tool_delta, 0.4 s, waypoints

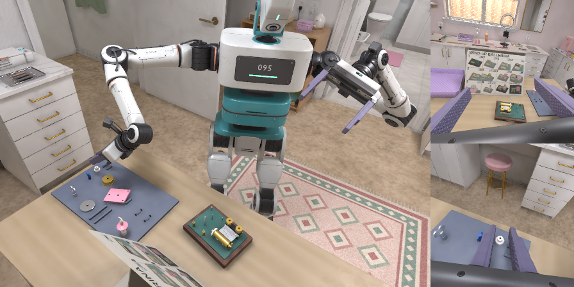R -388 685 744, -72 64 25, 32 0 95, 26. L 307 370 616, -68 30 -67, -73 -29 61, 128. Base. Camera 1562, 3 62 78, 100 -6 0

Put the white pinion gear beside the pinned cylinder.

R477501536501500501500 B500500500
